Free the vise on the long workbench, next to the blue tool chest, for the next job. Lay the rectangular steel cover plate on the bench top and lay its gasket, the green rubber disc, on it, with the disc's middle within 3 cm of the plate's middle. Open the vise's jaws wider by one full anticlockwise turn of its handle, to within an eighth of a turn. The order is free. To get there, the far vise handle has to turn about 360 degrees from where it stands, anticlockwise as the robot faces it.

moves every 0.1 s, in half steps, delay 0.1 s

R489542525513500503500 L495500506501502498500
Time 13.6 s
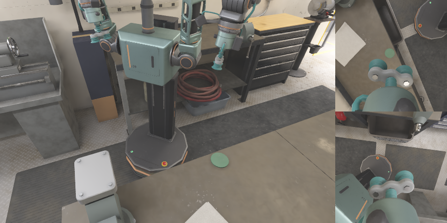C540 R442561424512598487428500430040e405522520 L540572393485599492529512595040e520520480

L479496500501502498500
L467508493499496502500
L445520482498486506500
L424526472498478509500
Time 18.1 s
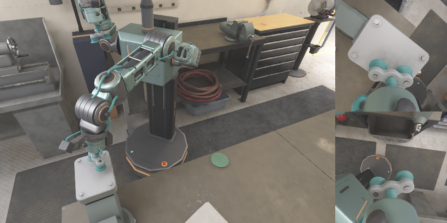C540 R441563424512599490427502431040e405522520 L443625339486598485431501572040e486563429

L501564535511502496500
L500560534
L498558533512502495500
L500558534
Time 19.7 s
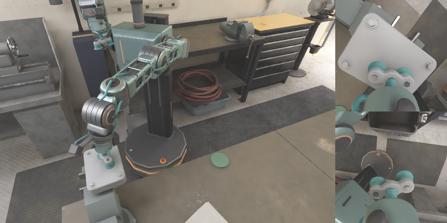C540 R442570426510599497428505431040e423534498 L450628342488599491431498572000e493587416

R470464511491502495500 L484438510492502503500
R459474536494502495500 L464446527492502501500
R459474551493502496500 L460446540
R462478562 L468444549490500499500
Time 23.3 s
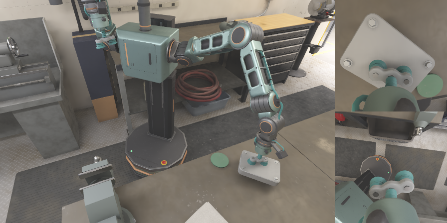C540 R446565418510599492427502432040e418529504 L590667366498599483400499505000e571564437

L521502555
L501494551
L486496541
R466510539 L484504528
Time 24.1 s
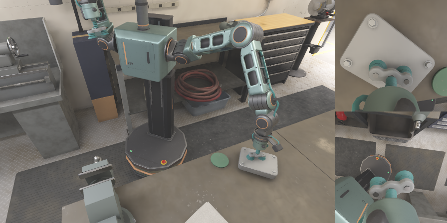C540 R436561431513598488427501431040e410524514 L592672377500598480400501503000e577567440

hold
hold
R541514440
R521504457
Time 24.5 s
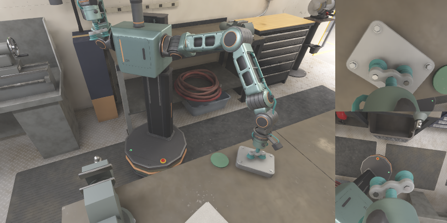C540 R438562430513599489427502431040e421532501 L593671377500598479400501503040e578579434

hold
hold
hold
R469486552 L481496534
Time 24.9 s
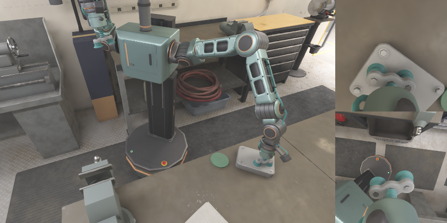C540 R445565418511599491427502432040e415527507 L598676368500598480400500503040e577570438

R467488551 L478494534
L478480534
R474516536 L480464530
L461448530496504499500
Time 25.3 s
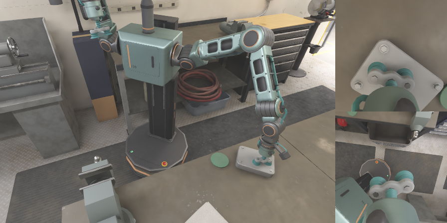C540 R442558422513598484427499432040e406522519 L598674370502598479400502502040e577562443

L436444535496508499500
R490548521 L407456547493512496500
L387478564491514492500e470494474
L381492571489514488500
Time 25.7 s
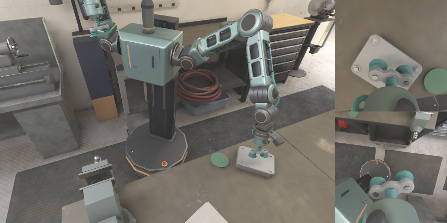C540 R442557422513598484427498431040e405522520 L589663374505596471400506505040e574551451

L385494567489516488500
L390492561489514488500
L399490556488512487500
L413490546488512490500
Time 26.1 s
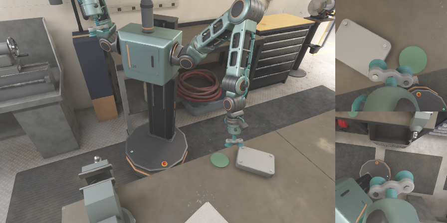C540 R442557422514598484427499432040e405522520 L567660387511592462402517513040e564542454

L428490535489510491500
L448492524492506493500
L466496515
L484498507497500500500
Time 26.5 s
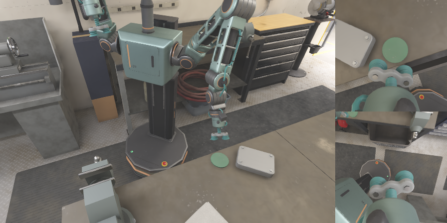C540 R442557422514598484427499432040e405522520 L555658393514588455405525518040e555537452

L492500503
L495500503500500500500
L495500503
R486550525 L493502502
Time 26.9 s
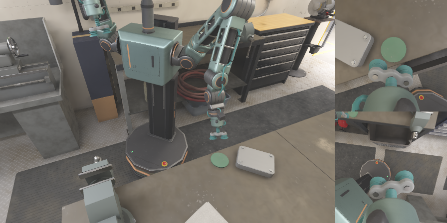C540 R442557422513598484427499432040e405522520 L554658394514588454405525518040e554537452

L493508496503500503500
L492514491509500505500
L494526482516502509500
L495536475522502514500
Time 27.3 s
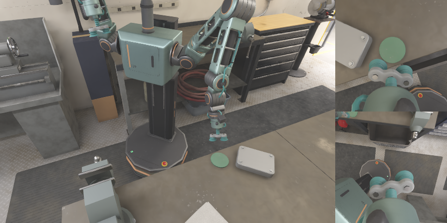C540 R442557422514598484427499432040e405522520 L554660392512590458404522519040e555538451

R488548524 L496544468527502515500
L495548466528504516500
L495548472527504515500
L495544478521502513460
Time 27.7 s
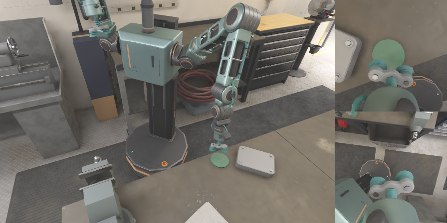C540 R442557422513598484427498432040e405522520 L554670384501597476403507524040e558545444

L495538488512500508500
L494534498
L493528502
L492522501
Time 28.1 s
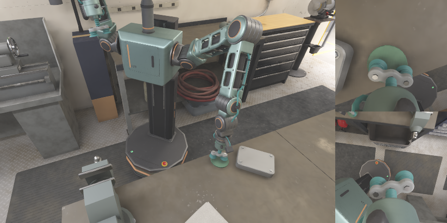C540 R442557422513598484427498432040e405522520 L554677381497599483403501525000e560553437

L491518498
L491514498
L492510503
hold
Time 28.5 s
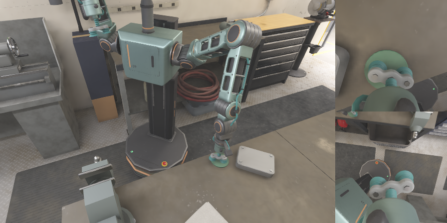C540 R441557422514598484427499432040e405522520 L554680380497599483403502525000e560556434

hold
L495506503
L495504503
L495492503
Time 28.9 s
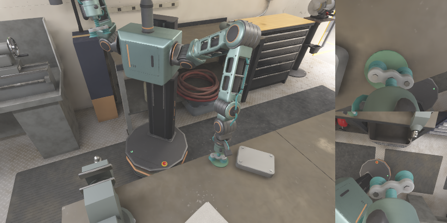C540 R441558423513598484427499432040e405522520 L554680380497599484403502525000e560557434

L495476503
R490540521 L499452502
L503436503
L520442504
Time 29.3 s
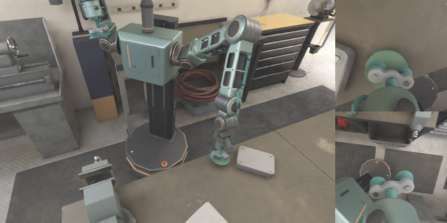C540 R442558422513598485427499432040e405522520 L554676379497599483403502525000e560553437

L532458506
L530478505
R492548522 L519492503
L507502501
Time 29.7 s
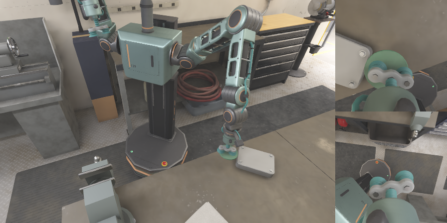C540 R441558423513598484427499432040e405522520 L561665379497598483403502525000e562548444

R493542515513502503500 L500502500
R493538515 L496502502500500503500
R491534516511500502500
hold
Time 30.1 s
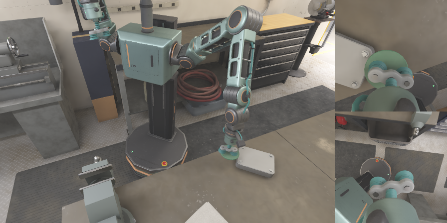C540 R441560423513598487427500432040e406522519 L562666379497599484403501525000e563548444

R492530519
L497498503
L510498503499498502500
L530498502499496502500
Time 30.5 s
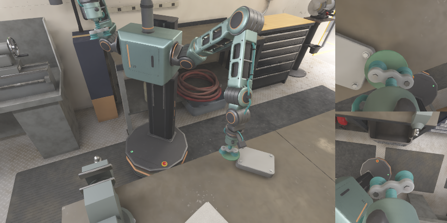C540 R441559422513598486427500432040e405522519 L563666378497599484403501525000e563548444

R488540526 L557500501500492503500
R488544526 L581502501502490501500
R490546523 L594506501502488501500
R492546522515500505500 L590512503502488501500
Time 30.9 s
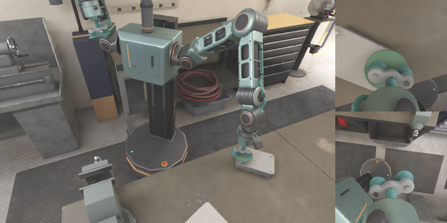C540 R441558423514598485427500432040e405522520 L575666376498598483402501519000e568550446

L564526505502492501500
L532538509502496501500e512588437
R490542521 L505538510e504584434
L490532512e504578440
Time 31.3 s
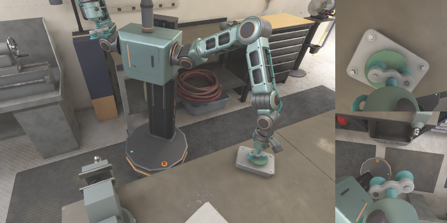C540 R441559423513598487427500432040e405522519 L593670374499598482401502511000e574556445

L481520516e506572447
R489538525 L479514521503502503530e505566451
Le505566451
R489544525 L476512522
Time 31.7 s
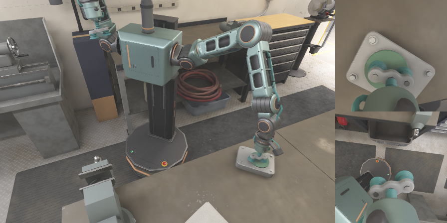C540 R441559423513598486427500432040e405522520 L593672373500598481401503511000e574558443

L476512522505504504500
R489546522515500505500
R488546526
hold
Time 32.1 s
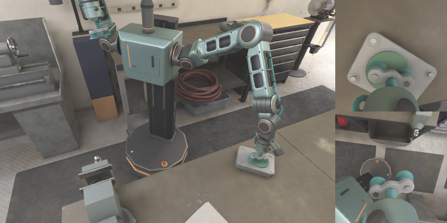C540 R441559422513598486427500432040e405522520 L594673373501598481401503511040e574558443

R488548526 L472510523
hold
hold
R489548525
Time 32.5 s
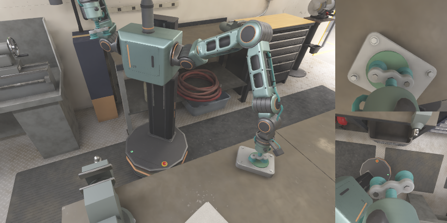C540 R441559423513598486427500432040e405522520 L594673373501598481401503511040e574558443

hold
R488548526 L471508525
R489560522511502502500 L471496525
R490576518506502500500 L469480524
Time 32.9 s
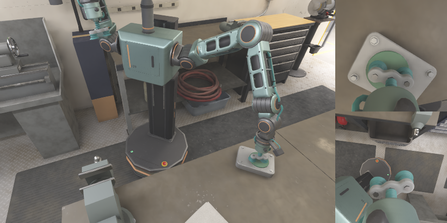C540 R441560423513598486427500432040e404522520 L594672373501598481401503511040e574558443

R489598509498502496500 L467458527502504501500
R487616502490502494500 L463442537497502497500
R487628500484504491500e498540404 L457438553491502489500
R491630498482504490500e501542403 L454446566484502481500e471484491
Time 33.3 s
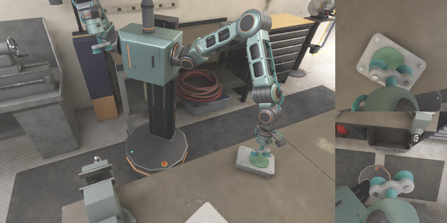C540 R441571420517596478426498433040e393524518 L594663374502597478401505510040e572551449

R495626496479504490500 L458452567483502477500e449480480
R497624492478504489500 L465454562481500479500e437482469
R496626489478504489500 L471460552484500481500e440492462
R496622486478504489500 L476466540486500485500e454506455
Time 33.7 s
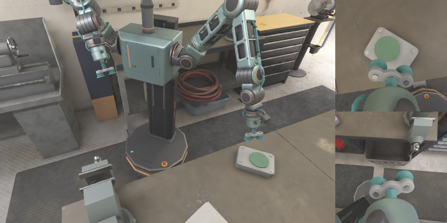C540 R441594416524589461423493437040e380530513 L588650385518592464403522508040e559536458

R496618486475504489500 L484476528491500489500e475520447
R496614486475504489500 L491484516494500495500e494530442
R496614483475504489500 L496492507497500497500
R497612479474504488500 L497498503
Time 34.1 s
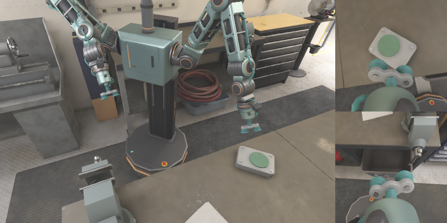C540 R441620411531577444420489441040e374538502 L585645391525587457405530505040e547530460

R494610476472506489500
R491610477472506489500
R491612477472504489500
R493612478472504489500
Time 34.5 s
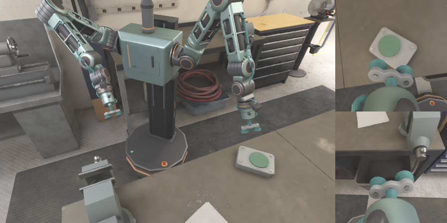C540 R441639406534565432417486446040e370553488 L585645391526586457405531505040e546530460

R493614478472504489500
R494614476471504488500
R494614479471502488500e544652422
R494616482471502488500
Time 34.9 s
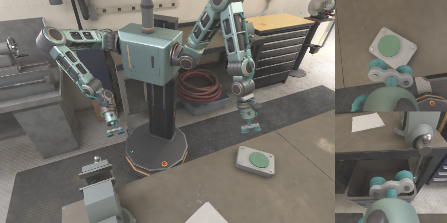C540 R441664400536546419413484453040e365579474 L585645391526586457405531505040e546530460

R497614482471502488500
R502612483471502488500
R503598487474500491500
R502580491477500493500
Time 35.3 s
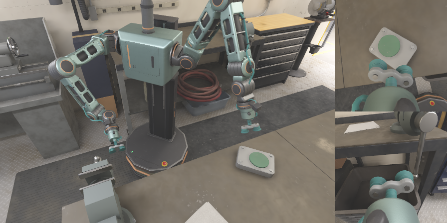C540 R441686395536528411411484458040e370608466 L585645391526586457405531505040e546530460

R503554497481500494500
R504532501
R506512505494498498500
hold
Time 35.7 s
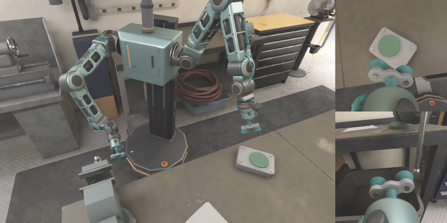C540 R441696393536519409410483461040e376626466 L585645391526586457405531505040e546530460

hold
hold
R506496490
R510494469
R516492448e551506483
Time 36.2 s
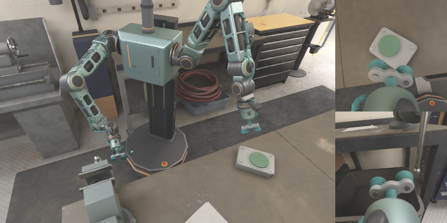C540 R441696392536518409410483461040e377627466 L585645391526586457405531505040e546530460

R519490432497498500500e564512481
R520488422
R514488425
R494492445
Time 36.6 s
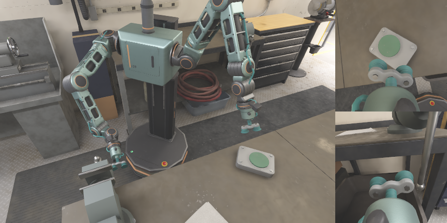C540 R444694377537517408410483461040e382627464 L585645391526586457405531505040e546530460

R474498469
R459506483
R449512488
R435512484
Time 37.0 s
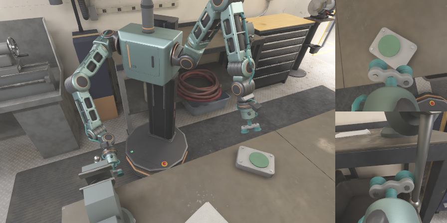C540 R441693368536517408409483461040e383628464 L585645391526586457405531505040e546530460

R425506480499496502500
R419494481
R419482483
R428464488503496500500
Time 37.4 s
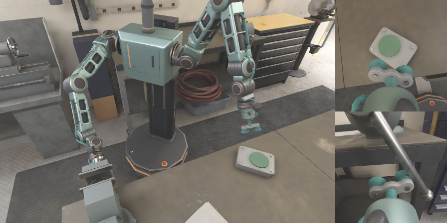C540 R427694362536516408410482461040e378631466 L585645391526586457405530505040e546530460

R440452493
R450440494
R462434499
R476424503
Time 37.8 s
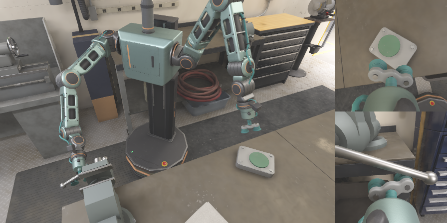C540 R410684356536516408409482462040e371624468 L585645391526586457405531505040e546530460

R491418508
R504412511e537446479
R517412514503496500500
R528412519
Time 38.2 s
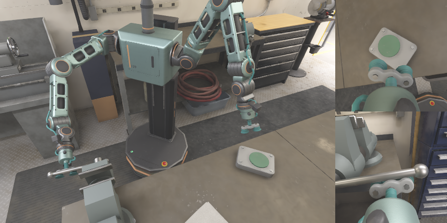C540 R403666353536516408409482462040e365608469 L585645391526586457405531505040e546530460

R541414522
R556424530
R571434534
R584448538
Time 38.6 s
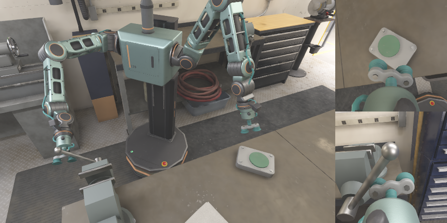C540 R407647354535516408409482462040e363591472 L585645391526586457405531505040e546530460

R592464540
R598484542
R601500545
R600518546
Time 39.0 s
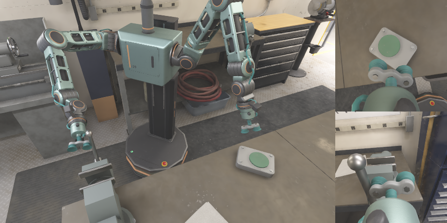C540 R425635361536516408409482461040e367580473 L585645391526586457405531505040e546530460

R597532544e597532446
R591550541e599548443
R584564540500496500500e596564443
R574578537e595578445
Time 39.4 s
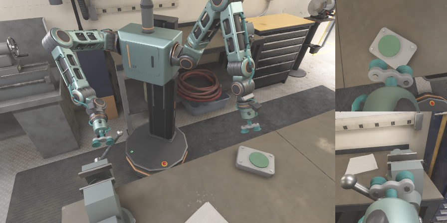C540 R443638367536517408409482461040e376579469 L585645391526586457405531505040e546530460

R562588532
R547596528
R533600523
R517602517
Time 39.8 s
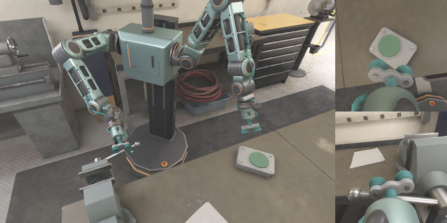C540 R455652372536517408410483461040e386589462 L585645391526586457405531505040e546530460

R504600511e563612475
R488598505e557614483
R474594499e546614492
R457586492e537612497
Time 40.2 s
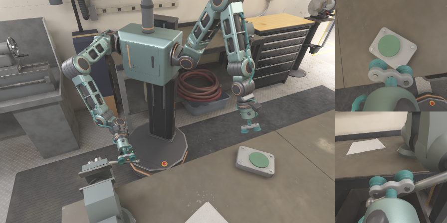C540 R457672373537517409410483461040e391605459 L585645391526586457405531505040e546530460

R445580490
R439562488
R443544490
R458524493
